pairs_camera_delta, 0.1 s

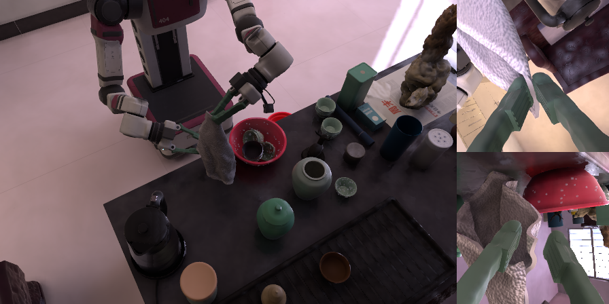R -93 -23 1115, 93 26 26, 21 -96 19, 24. L -30 -90 917, -73 67 15, 34 54 -77, 2. Camera 1021, 0 -54 -84

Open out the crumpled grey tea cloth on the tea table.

R: position x=+2 y=+0 z=+1 rotation rx=-0.1 ry=+0.0 rz=+0.1 | L: position x=+0 y=+0 z=+0 rotation rx=-0.1 ry=+0.1 rz=+0.0 grip=-2
